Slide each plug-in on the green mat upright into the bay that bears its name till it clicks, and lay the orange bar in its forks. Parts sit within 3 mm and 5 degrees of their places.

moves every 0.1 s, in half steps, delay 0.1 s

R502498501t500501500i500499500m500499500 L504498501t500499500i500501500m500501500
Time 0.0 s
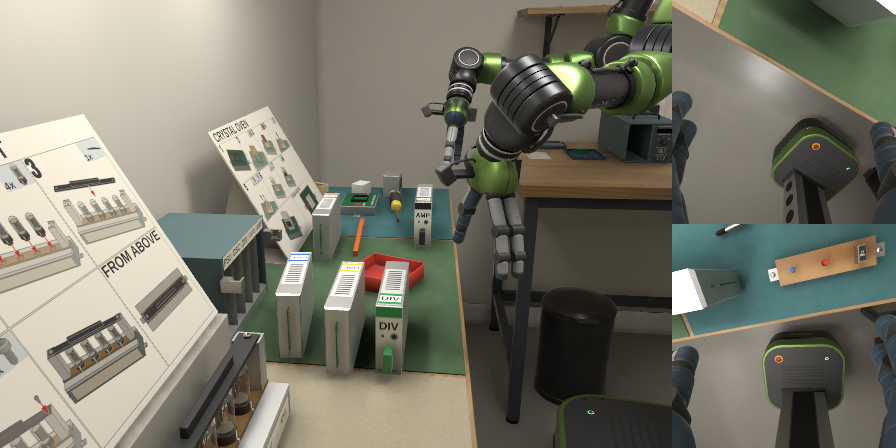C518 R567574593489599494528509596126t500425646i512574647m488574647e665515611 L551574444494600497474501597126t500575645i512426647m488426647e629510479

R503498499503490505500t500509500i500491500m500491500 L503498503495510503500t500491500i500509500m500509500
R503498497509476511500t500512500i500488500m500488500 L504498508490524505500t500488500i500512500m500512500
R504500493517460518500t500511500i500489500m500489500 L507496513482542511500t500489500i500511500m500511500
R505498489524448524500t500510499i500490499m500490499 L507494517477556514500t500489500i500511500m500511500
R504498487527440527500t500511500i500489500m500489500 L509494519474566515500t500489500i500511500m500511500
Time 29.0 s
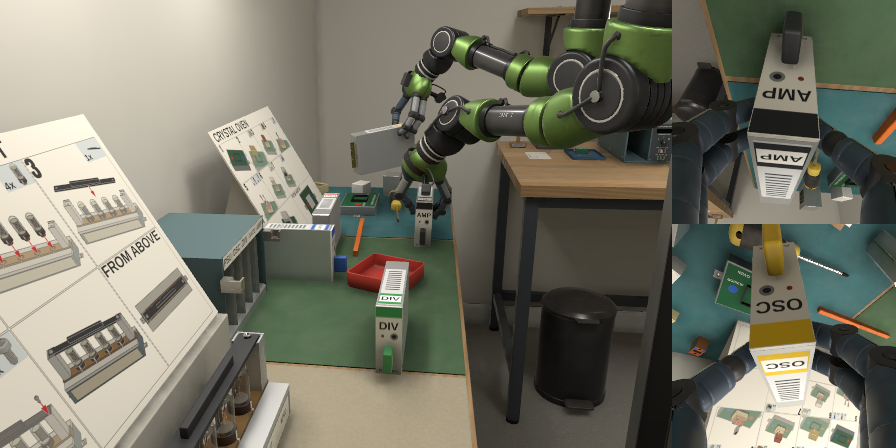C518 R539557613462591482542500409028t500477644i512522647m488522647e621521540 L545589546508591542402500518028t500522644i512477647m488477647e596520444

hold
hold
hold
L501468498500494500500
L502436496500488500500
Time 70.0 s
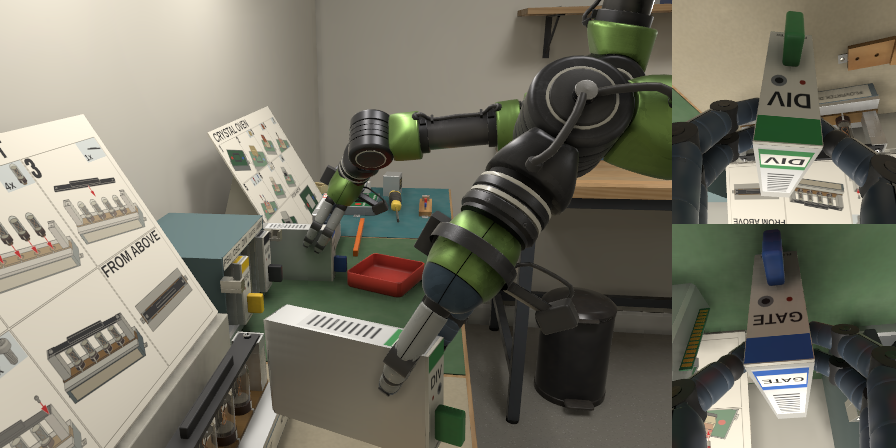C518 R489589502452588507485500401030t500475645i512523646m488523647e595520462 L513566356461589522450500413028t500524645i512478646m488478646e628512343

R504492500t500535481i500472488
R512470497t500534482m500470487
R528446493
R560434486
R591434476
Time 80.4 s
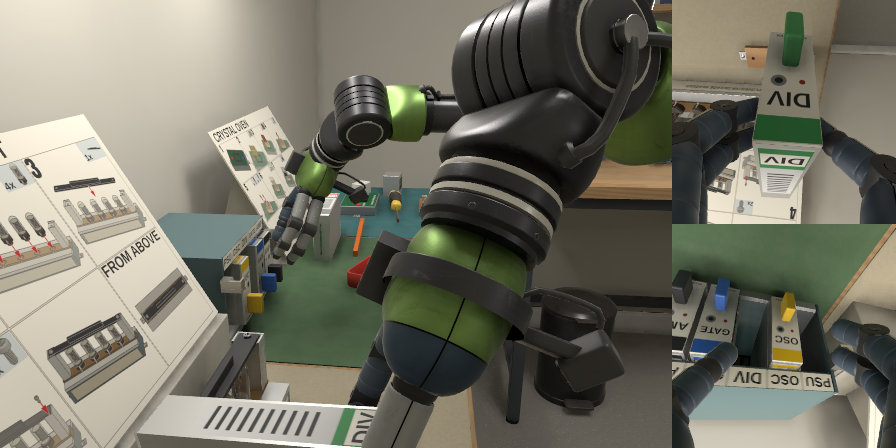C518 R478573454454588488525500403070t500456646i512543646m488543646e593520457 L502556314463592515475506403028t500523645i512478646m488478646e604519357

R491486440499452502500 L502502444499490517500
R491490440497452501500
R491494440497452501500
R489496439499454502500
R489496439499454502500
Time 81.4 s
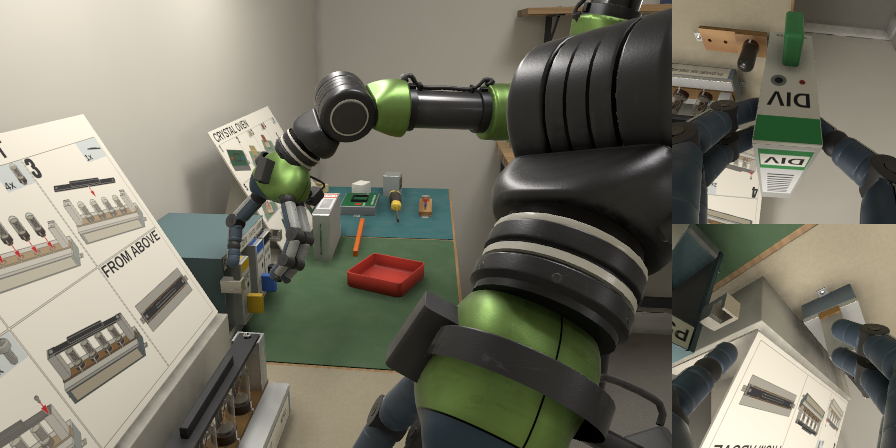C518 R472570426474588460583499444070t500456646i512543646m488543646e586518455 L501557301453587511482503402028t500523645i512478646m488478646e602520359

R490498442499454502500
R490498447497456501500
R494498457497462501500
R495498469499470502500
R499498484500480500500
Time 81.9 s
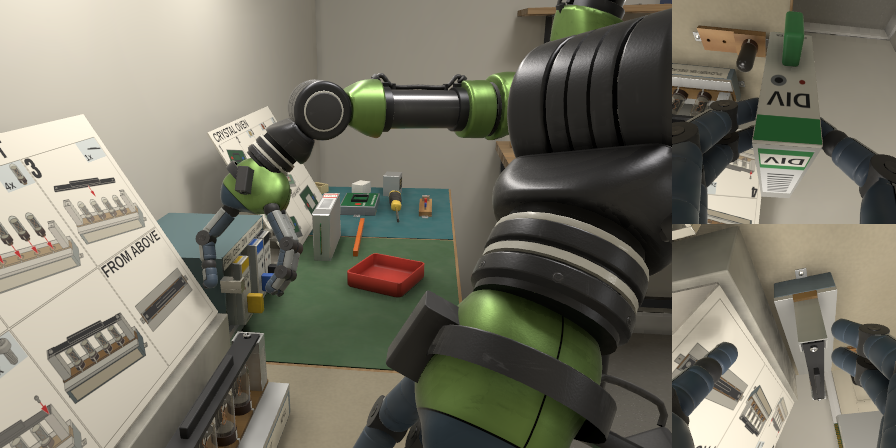C518 R469570414488587453597499475070t500456646i512543646m488543646e578516453 L501557301453587511482502402028t500523645i512478646m488478646e602520359

hold
hold
hold
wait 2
L503496504
R503498504 L504496506
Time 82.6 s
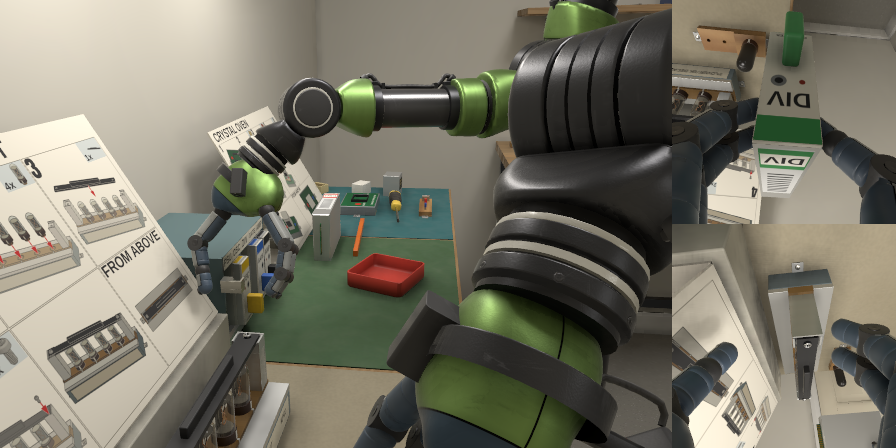C518 R469570411493587452599499483070t500456646i512543646m488543646e575515453 L501557301453587511482502402028t500523645i512478646m488478646e603520359

hold
hold
hold
hold
B500498500
B500493500
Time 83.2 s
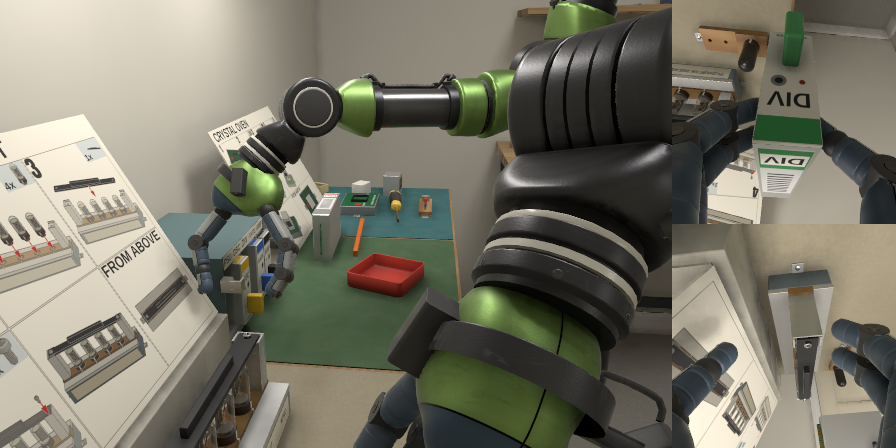C518 R469570412493587452599499483070t500456646i512543646m488543646e575515453 L501557302453587511482502402028t500523645i512478646m488478646e603519359

B500486500
B500479500
B500472501
B500464501
B500458501
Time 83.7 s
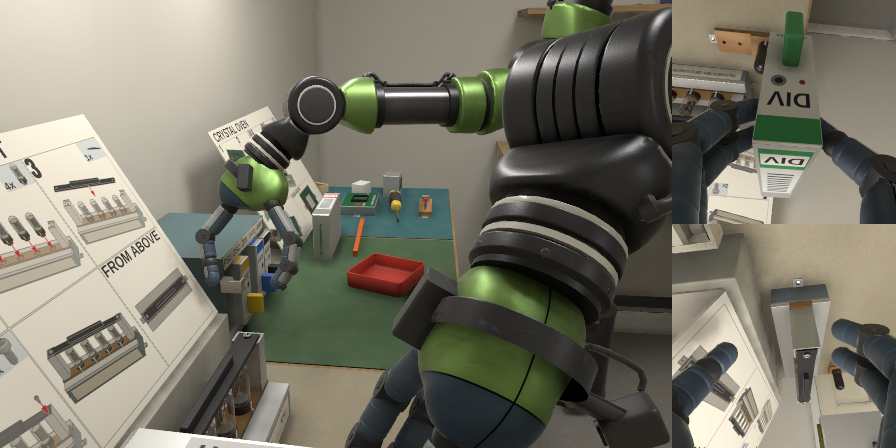C518 R470570419493587452599499483070t500456646i512543646m488543646e577515461 L502557309453587511482503402028t500523645i512478646m488478646e605519368

B501452500
B501447500
B500442501
B500438501
B501434501
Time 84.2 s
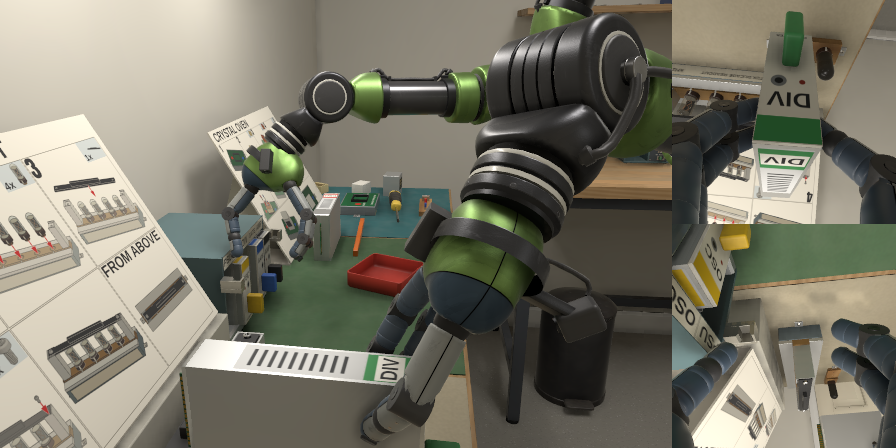C518 R474571445493587452599499484070t500456646i512543646m488543646e581515486 L507557335453587511482502402028t500523645i512478646m488478646e609519393

B501430501
B500428501
B500427501
B500427501
B501427501
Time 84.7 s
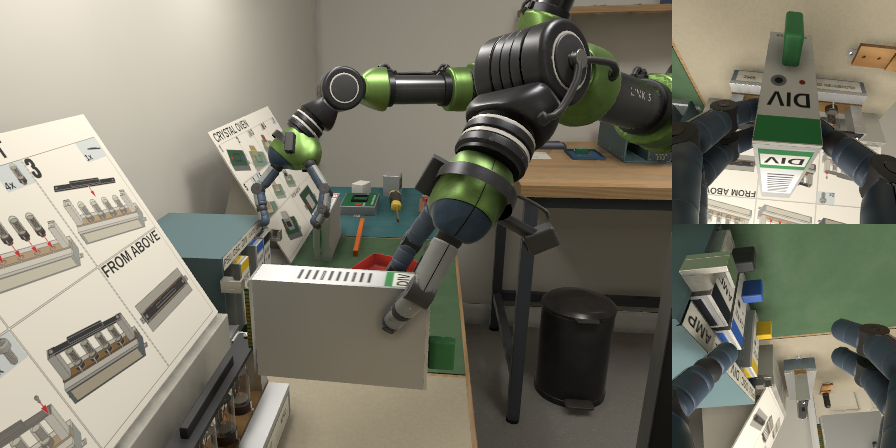C518 R480570477493587452599499484070t500456646i512543646m488543646e586515522 L512557367453587510483502402028t500523645i512478646m488478646e615519429

B501427501
B501429501
B500431501
B500435501
B500438501
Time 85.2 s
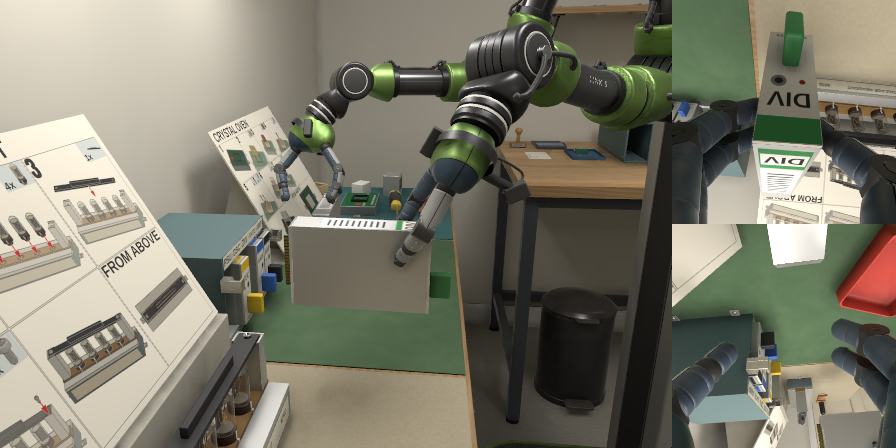C518 R486570518493587452599499484070t500456646i512543646m488543646e592515560 L519557408453587510483502401028t500523645i512478646m488478646e620519467

B501443501
B501448501
B500454501
B500460501
B500466500
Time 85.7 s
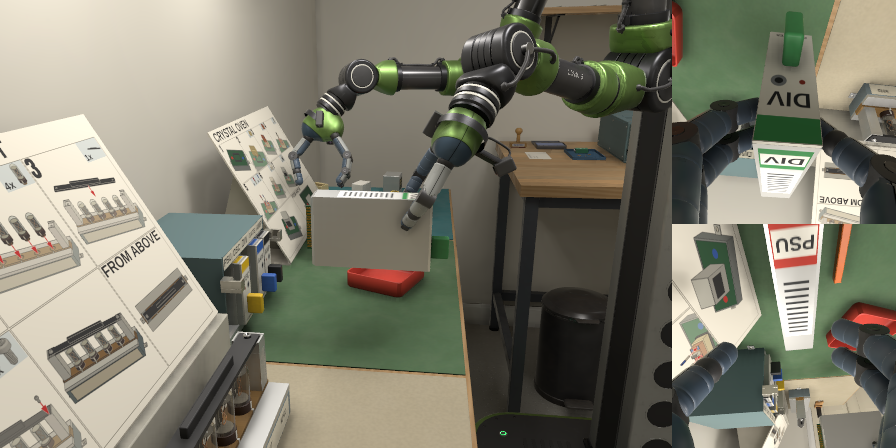C518 R490570546493587452599499485070t500456646i512543646m488543646e596515588 L524556437452587510484502401028t500523645i512478646m488478646e625519495

B500473500
B500480500
B500488501
B500495500
hold
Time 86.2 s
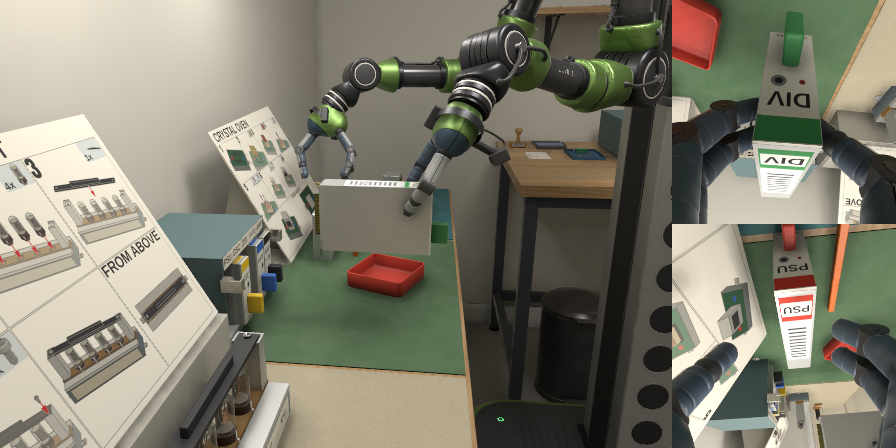C518 R492570559493587452599499485070t500456646i512543646m488543646e598515601 L526556450452587510484502401028t500523645i512478646m488478646e627519508

hold
hold
hold
hold
L483512512
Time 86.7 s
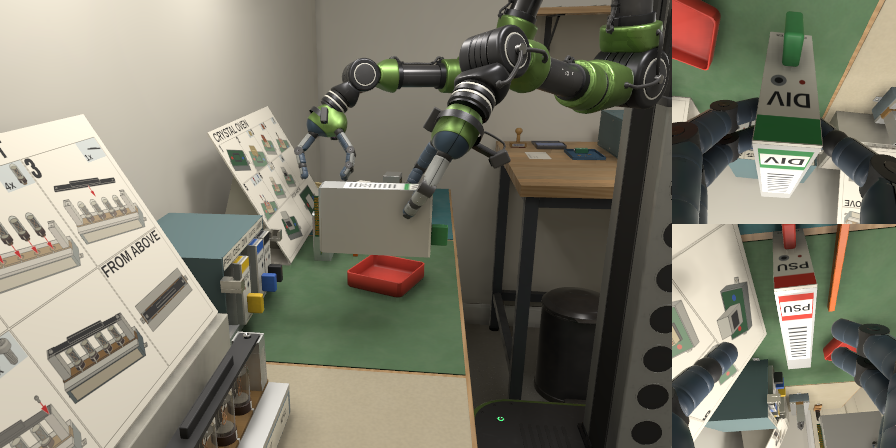C518 R492570558493587452599499485070t500456646i512543646m488543646e598515601 L526557449453587510484503401028t500523645i512478646m488478646e627519508

L463534517497498501500
L437558525
L424570528497498501500
L419574529497498501500
L424574528
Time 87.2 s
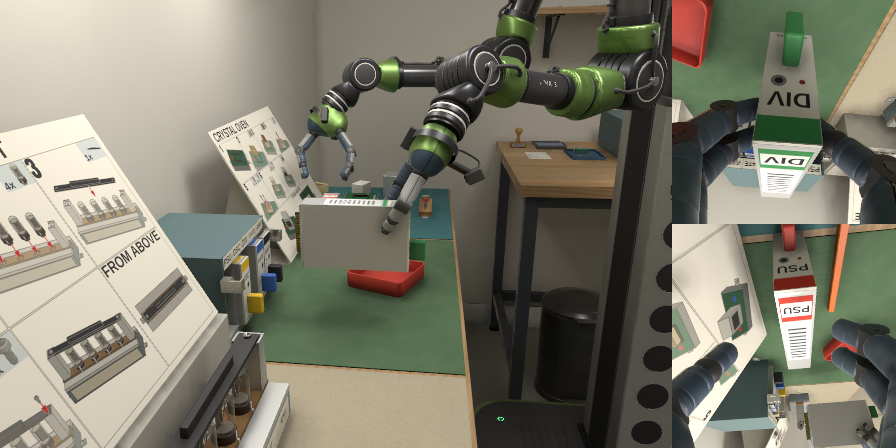C518 R492570559493587452599499485070t500456646i512543646m488543646e598515601 L517566453453588509484501401028t500523645i512478646m488478646e623520504

L438568523497498501500
L456558516
L478536509
hold
hold
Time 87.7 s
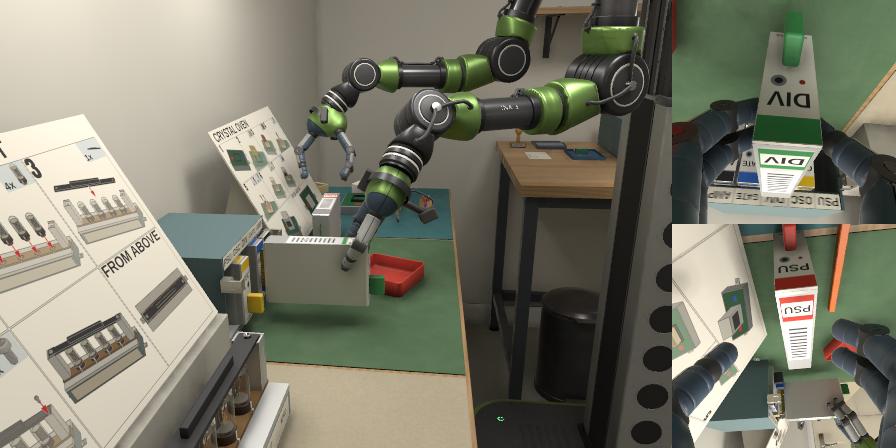C518 R492570559493587452599499485070t500456646i512543646m488543646e598515601 L503581457453588507486500401028t500523645i512478646m488478646e613521499

hold
L502496501499500502500
hold
hold
hold
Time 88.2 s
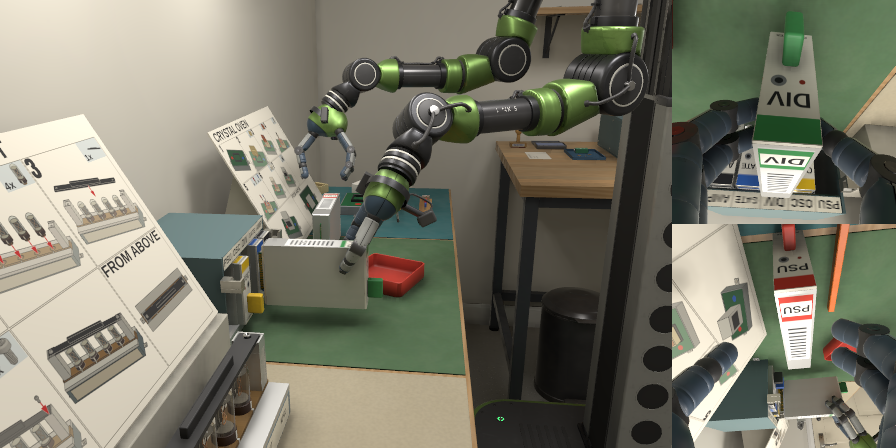C518 R492570559493587452599499485070t500456646i512543646m488543646e598515601 L503581457453588506486499401028t500523645i512478646m488478646e613521499

L504496502
hold
L504496500
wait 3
L497506501
L490516502501502503500
L485518504
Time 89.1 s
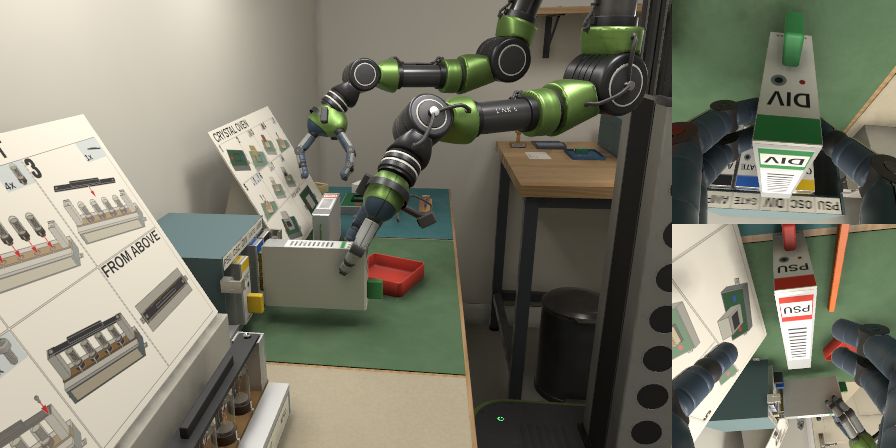C518 R492570559493587452599499485070t500456646i512543646m488543646e598515601 L503582457453588506486499401028t500523645i512478646m488478646e613521499

L482512505
L480502504
L478498505
L477496506
L475496506
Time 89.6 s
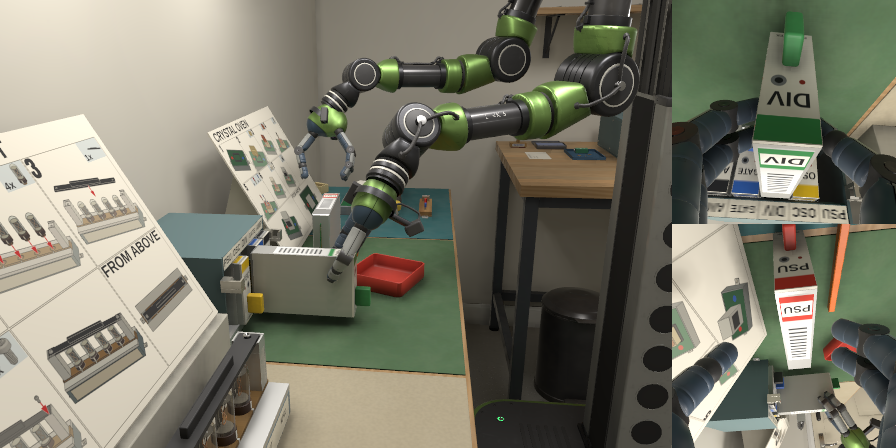C518 R492570559493587452599499485070t500456646i512543646m488543646e598515601 L498585458452588507485500401028t500523645i512478646m488478646e609521498

L473494505
L473496505500500500500
L468496507
L461496508
L450496511
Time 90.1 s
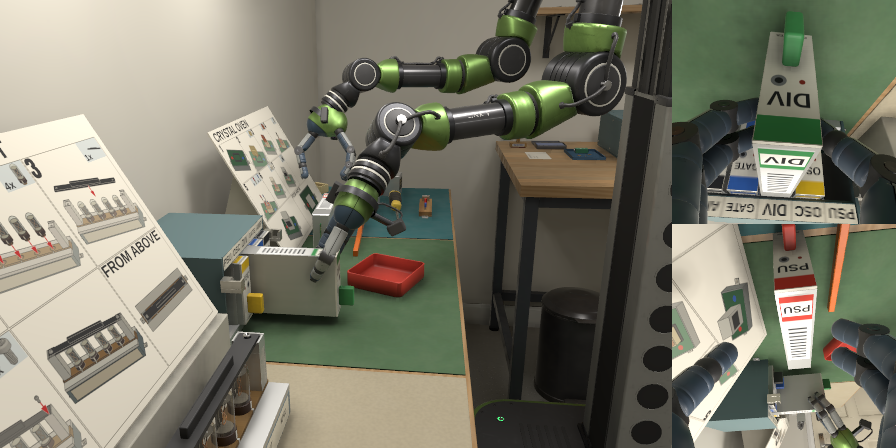C518 R492570559493587452599499485070t500456646i512543646m488543646e598515601 L491585459453588507485500401028t500523645i512478646m488478646e603520496

L441496511
L434494512
L437494511
L458494508
hold
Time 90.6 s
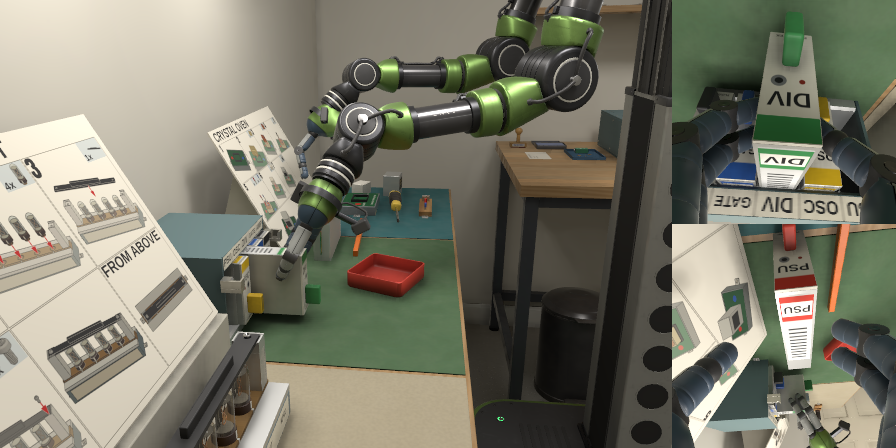C518 R492570559493587452599499485070t500456646i512543646m488543646e598515601 L477585461453588507485500401028t500523645i512478646m488478646e590518494

hold
L504494502
hold
L502496501t500473488i500521493m500524489
Lt500490497i500507498m500509497
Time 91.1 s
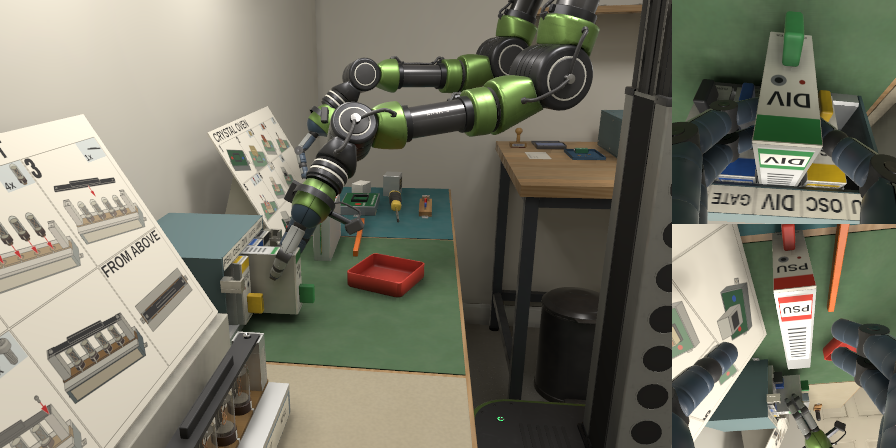C518 R492570559493587452599499485070t500456646i512543646m488543646e598515601 L476585461453588507485500401028t500523645i512478646m488478646e588517494

L502498501t500501500i500499500m500499500
Lt500502500i500498500m500498500
Lt500503500i500497500m500497500
Lt500503500i500496500m500496500
Lt500504500i500496500m500496500
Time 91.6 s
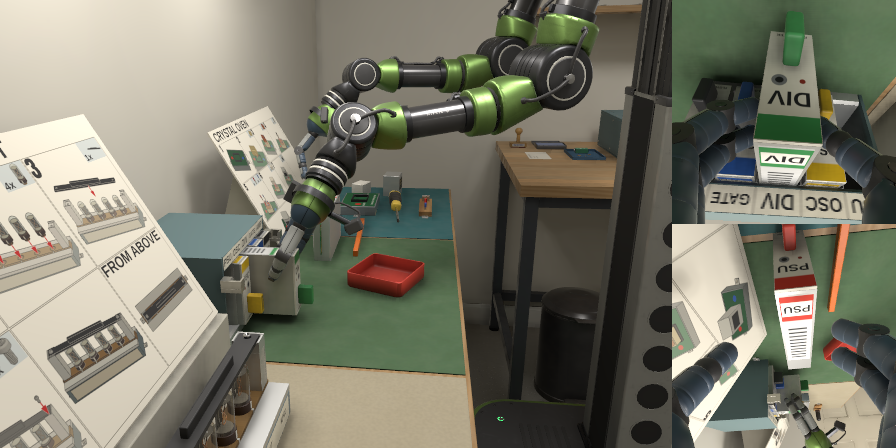C518 R492570559493587452599499485070t500456646i512543646m488543646e598515601 L476585461453588507485500401035t500527646i512475646m488475646e588517493

Lt500503500
Li500498500
hold
hold
L509496500
L518496500
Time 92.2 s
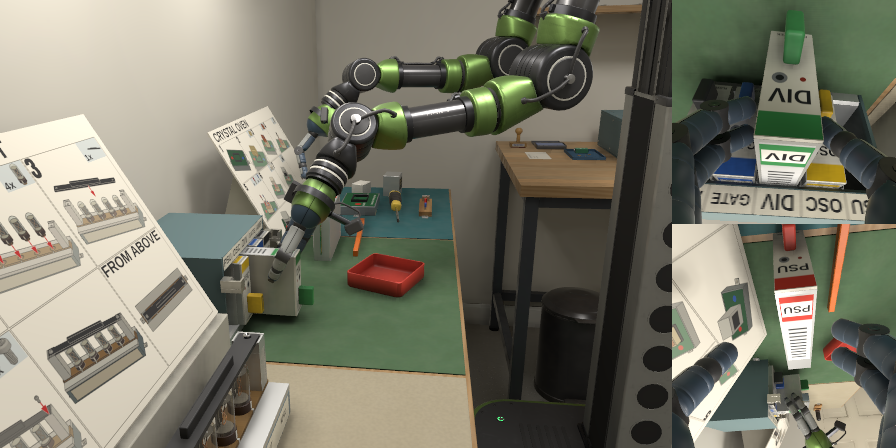C518 R492570559493587452599499485070t500456646i512543646m488543646e598515601 L476585461453588507485500401042t500530646i512471646m488472646e588517493

L542494496
L562492492
L574494485
L568496480
L544504473
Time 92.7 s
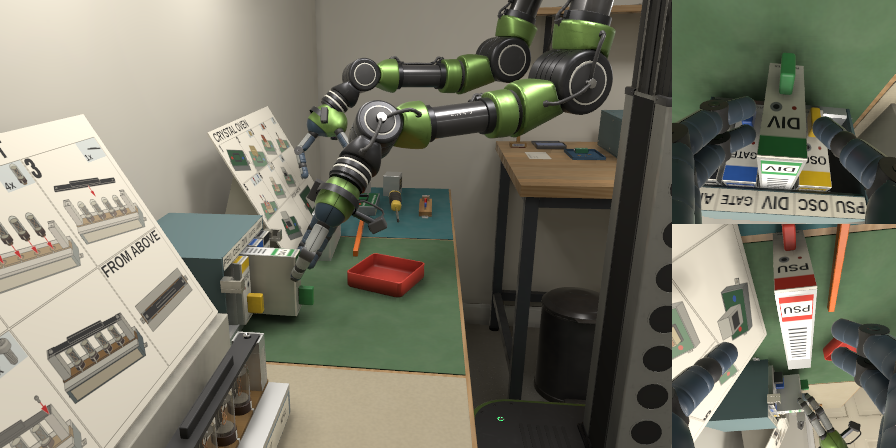C518 R492570559493587452599499485070t500456646i512543646m488543646e598515601 L486584459453588507485500401042t500530646i512471646m488472646e597519495

L520510468501500498500
L498514468
L487514471
L471508486
L458502499
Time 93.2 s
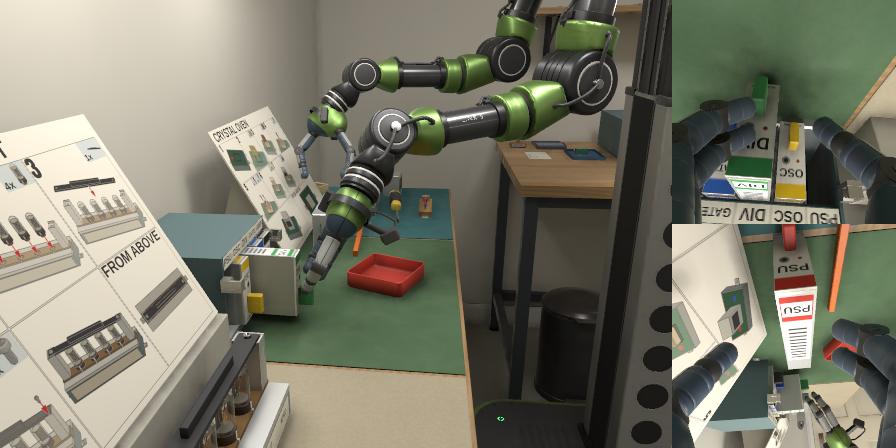C518 R492570559493587452599499485070t500456646i512543646m488543646e598515601 L489587452453588508484501401042t500530646i512471646m488472646e598520494

L445496507
L443496512m500499501
L441496511
L441498511
L451498509
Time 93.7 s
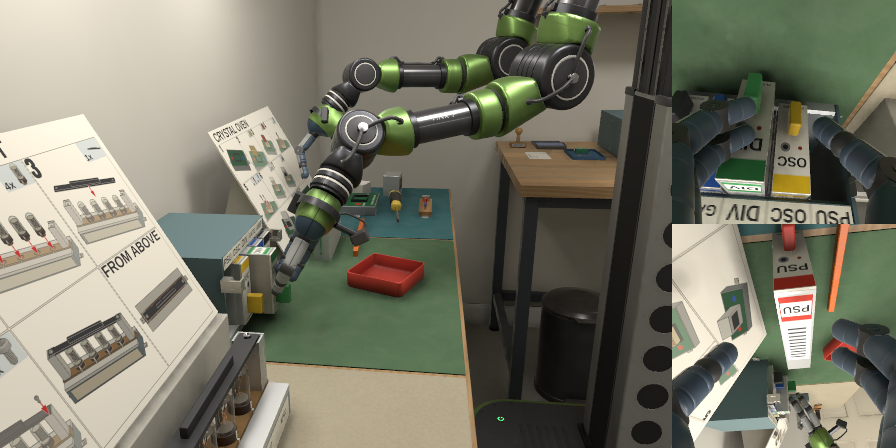C518 R492570559493587452599499485070t500456646i512543646m488543646e598515601 L477587454453588508485500401042t500530646i512471646m488471647e587517491

L461498508
L471496506
L471496506m500499500
L468496507499500502500
L468496507
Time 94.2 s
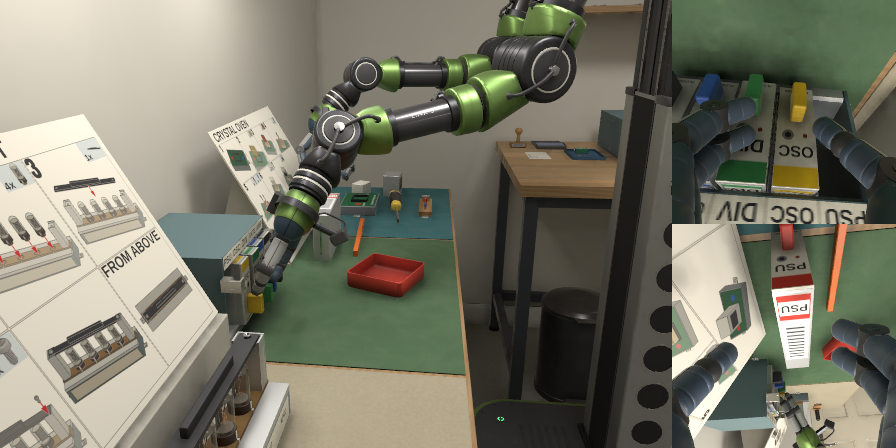C518 R493570558493587452599500485070t500456646i512543646m488543646e598515601 L470587454454589508484501401042t500530646i512471646m488472646e579514490

L469494505
Lm500498502
hold
Lm500498503
hold
hold
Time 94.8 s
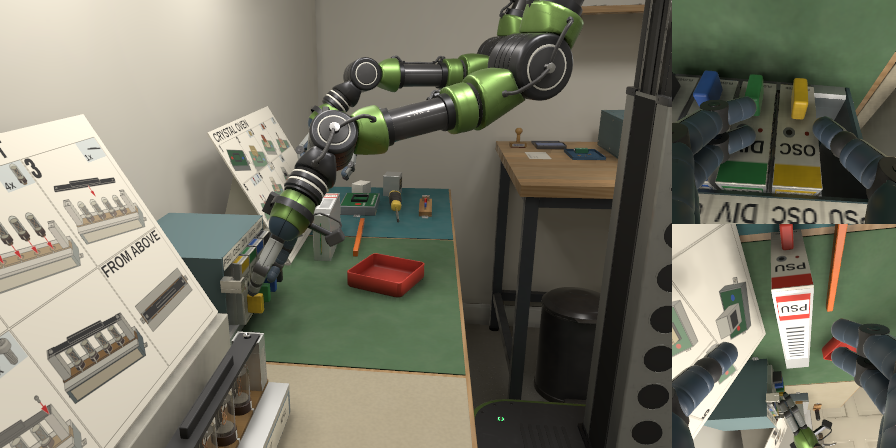C518 R493570559493587452599500485070t500456646i512543646m488543646e598515601 L469587455455589508482500402042t500530646i512471646m488472645e577513489

R508532497502498501500t500505500i500495500m500495500 Lm500497503
R516560490 Lm500497504
R516582486503498499500t500505500i500495500m500495500
R506578483t500505500i500495500m500495500 Lm500496504
R496568485t500505500i500495500m500495500
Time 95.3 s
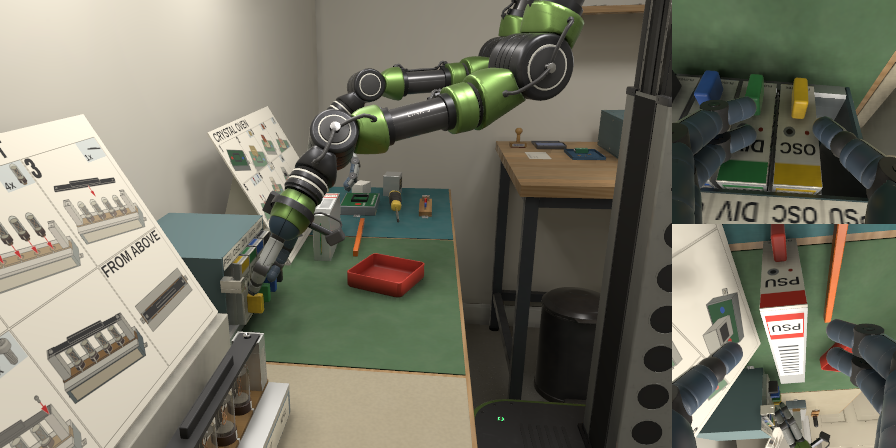C518 R495578557493588453599500486062t500460646i512539647m488539646e599515601 L469587455455589509482500402041t500530646i512471646m488472646e577513489

R494554486t500505500i500495500m500495500
R494534490t500505500i500495500m500495500 Lm500495502
R497518496t500505500i500495500m500495500
Rt500505500i500495500m500495500
Rt500505500i500495500m500495500 Lm500494502
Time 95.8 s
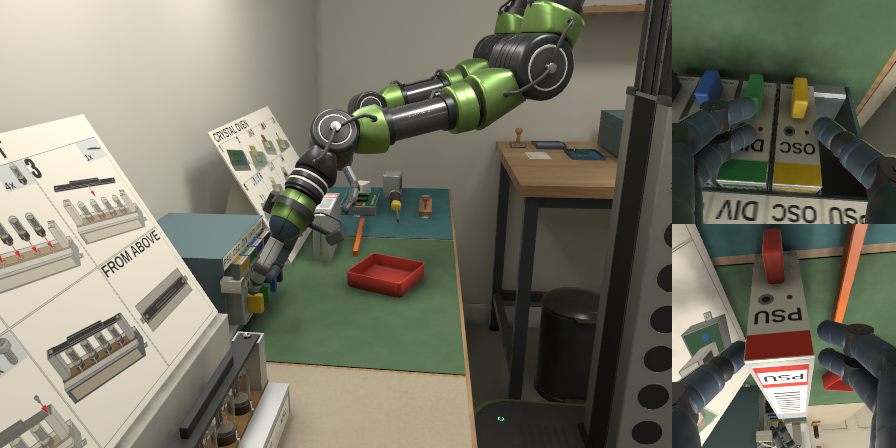C518 R495588554494588453599500486048t500467646i512532647m488532646e595514599 L469587455455589509482501402041t500530646i512471646m488472647e577513489

R496502503t500505500i500495500m500495500
Rt500505500i500495500m500495500 Lm500494503
Rt500505500i500495500m500495500
Rt500505500i500495500m500495500
Rt500500499i500495500m500495500 Lm500494503
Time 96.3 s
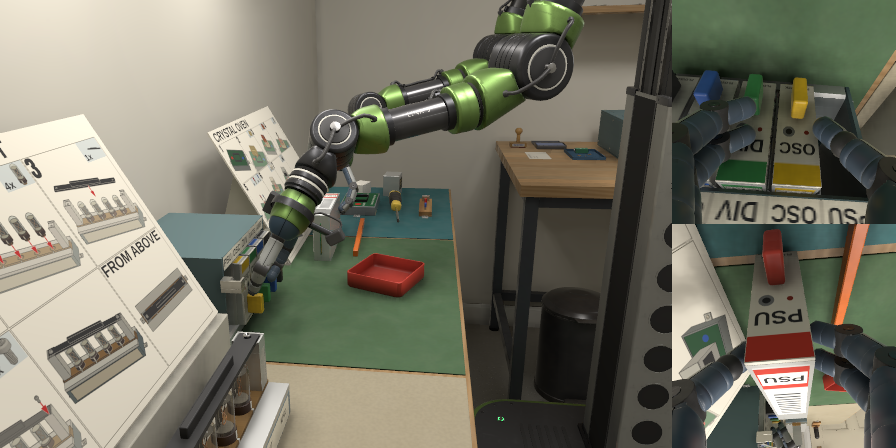C518 R495588554493588453599500486035t500474646i512526647m488526646e595514599 L469587455455589509482500402042t500530646i512471646m488472646e577513489

Rt500502499i500499500m500499500
Rt500516495i500489497m500490497
Rt500530487i500479492m500480492
Rt500538480i500471487m500472488 Lm500493503
Rt500535481
R496502503i500470487m500471488
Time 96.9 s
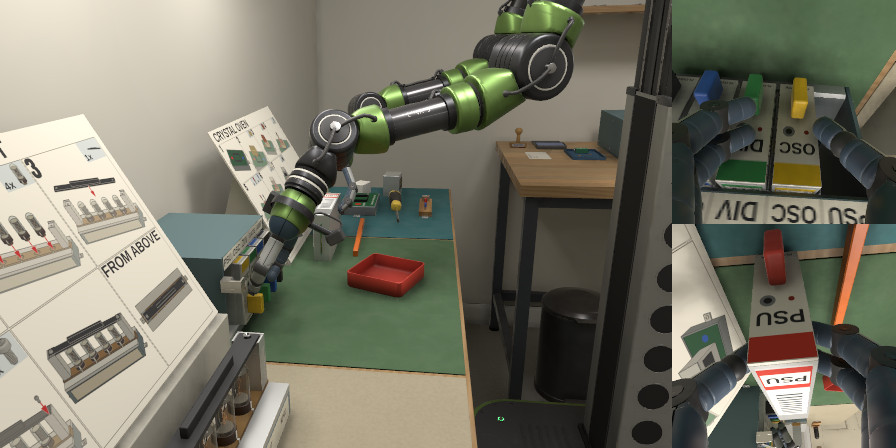C518 R495588554494588453599500486029t500478644i512523647m488523646e595514599 L469587455455589509482500402042t500530646i512471646m488472646e577513489

R495502502
R492504503
R490504502
R492504503 Lm500493503
hold
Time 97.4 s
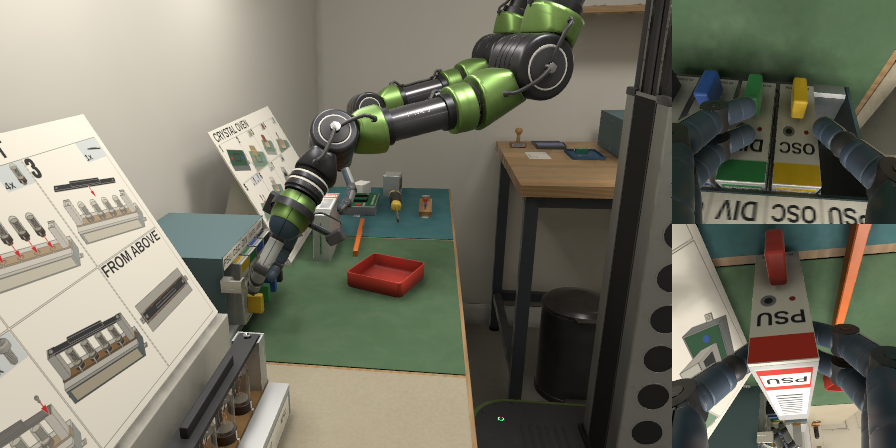C518 R495589554494588453599499486028t500478644i512523647m488523646e594513599 L469587455455589509482500402042t500530646i512471646m488471647e577513489

Lm500492503
hold
L477496506t500501500i500498500m500491502
R499484506499506502500 L497492512498500504500t500504500i500496500m500487502
R505458509499514502500 L523486518496506500500i500496500m500487502
R513442515499526502500 L549482542493518496500m500486502
R529438523497536501500 L571484568490530493500m500489501
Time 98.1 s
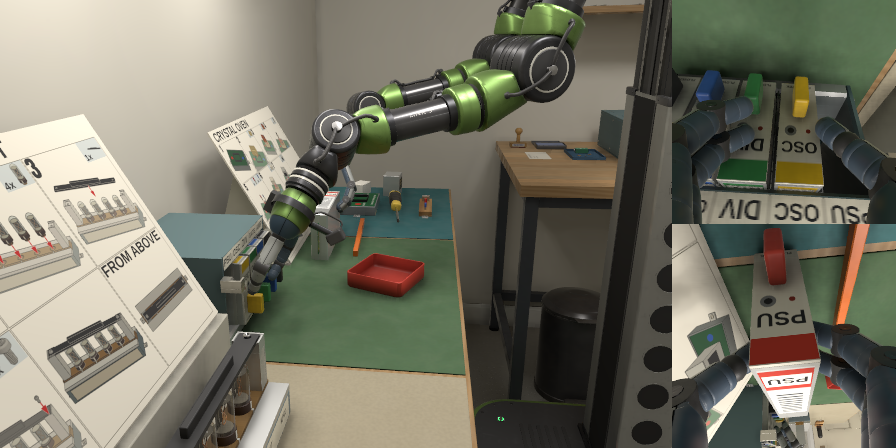C518 R494587555492588453599500483028t500478644i512523646m488523646e596514600 L469586455455589509480500402048t500533646i512469646m488467648e579514490

R541448531496544503500 L575488592490538493500m500503499
R547460532496546503500 L566492603487542494500m500508498
R544476533498546504500 L551498609488544492500
R541488534497546501500t500533483m500470487 L540504611488546492500m500505499
R541494535497548501500 L531508611489546490500
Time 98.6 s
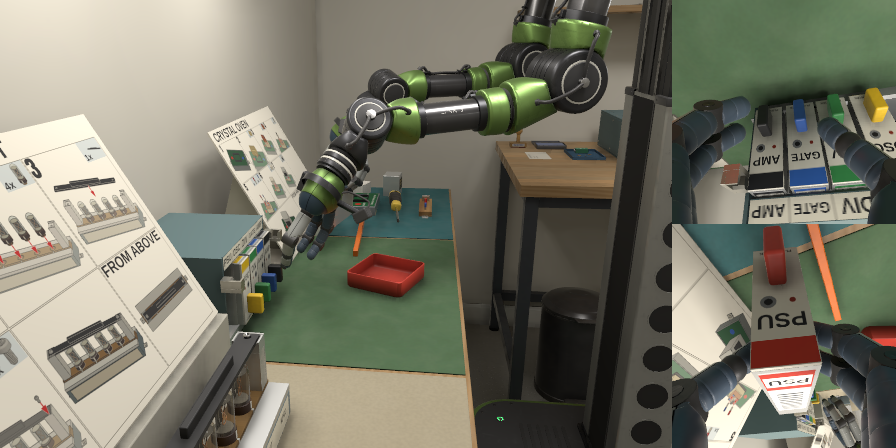C518 R501577561477587457589501454028t500478644i512523646m488523647e612519603 L483584474463592512454493411051t500534646i512467646m488465647e596519497

R541496535497548501500 L530508612489544490500
R544494537496548503500 L531504613489544490500
R549494537496546503500 L537502611488544492500
R552494539496546503500 L535502611488544492500
R551496541497546501500 L535504611488544492500
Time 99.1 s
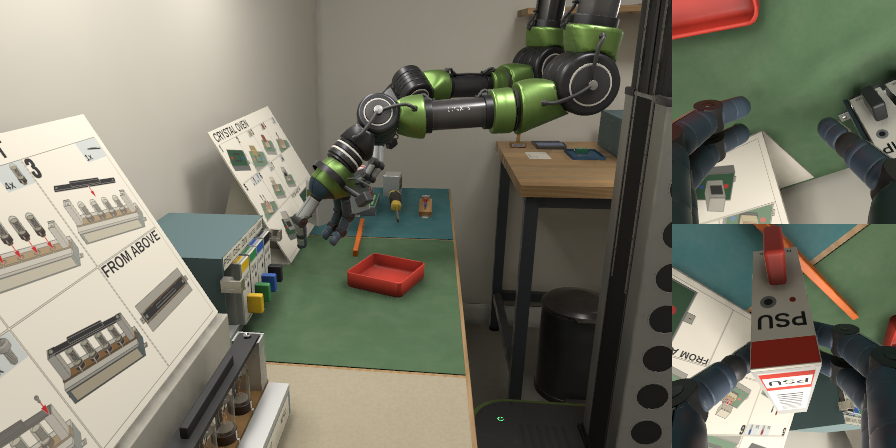C518 R510576569462586467566500425028t500478644i512523646m488523647e623521606 L490586499474596514427490433050t500534646i512467646m488467647e604520500

R550496540499546502500 L532506612489544490500
R547496541499546502500 L531506611489544490500
R548496539498548504500 L530504611489544490500
R550496542496548503500 L532504612487546489500
R553496542497546501500 L534504612489546490500
